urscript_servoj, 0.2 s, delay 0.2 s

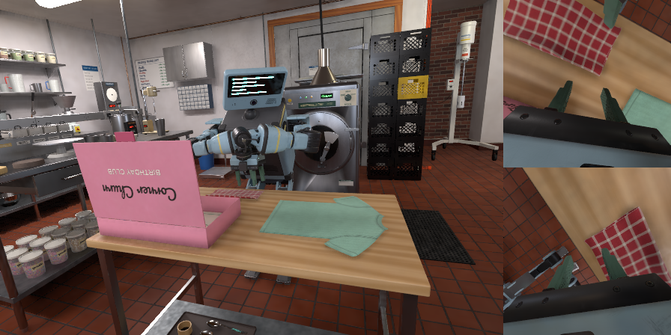R joints 120 2 -82 106 79 -89 32, 401 105 52, 9 18 -98, 94 -34 2, 53. L joints 125 22 -79 79 98 -104 -111, 561 104 89, -20 -5 -98, -18 98 -1, 53. Torso joints 254. Base. Camera 1632 532 436, -91 -34 -24, -33 94 -7
servoj([2.1023, 0.0430, -1.4373, 1.8514, 1.3830, -1.5602, 0.5628]) # right
rq_move(131) # right
servoj([2.1837, 0.3859, -1.3792, 1.3739, 1.7175, -1.8122, -1.9344]) # left
rq_move(131) # left
set_torso([0.254])
set_base([0.000, 0.000, 0.0000])

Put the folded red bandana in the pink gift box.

servoj([2.0984, 0.0739, -1.4351, 1.8928, 1.3572, -1.6065, 0.8099]) # right
servoj([2.1777, 0.3395, -1.3809, 1.3710, 1.7141, -1.8192, -1.9482]) # left
rq_move(135) # left
set_base([0.000, 0.000, -0.0001])
